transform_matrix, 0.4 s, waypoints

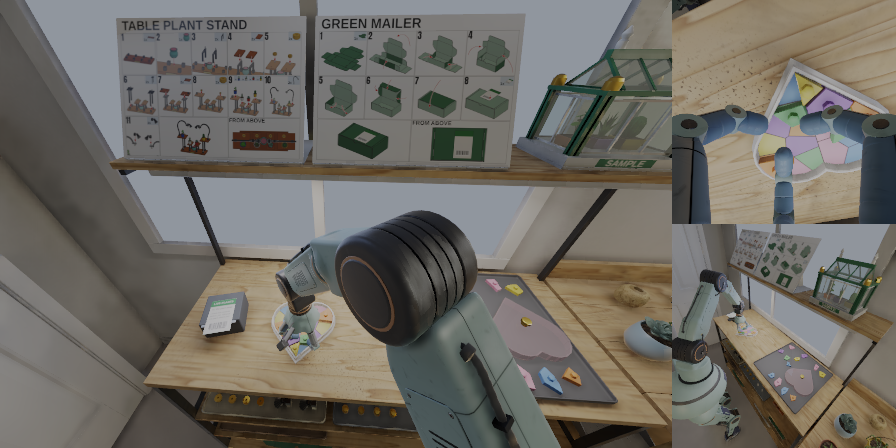R 398 328 66, 0 0 -100, 76 64 0, 32, tips 0 -24 133, 21 12 132, -21 12 132. Base. Camera 56 216 722, 81 5 -58, 6 -100 0
matrix: -0.645 0.764 0.003 0.398 0.764 0.645 -0.005 0.328 -0.005 -0.001 -1.000 0.066; gripper: 0.032; thumb: 0.000 -0.024 0.133; index: 0.021 0.012 0.132; middle: -0.021 0.012 0.132
base: 0.000 0.000 0.000

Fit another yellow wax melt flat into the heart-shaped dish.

matrix: -0.563 0.826 0.002 0.454 0.826 0.563 -0.004 0.186 -0.005 -0.001 -1.000 0.071; gripper: 0.033
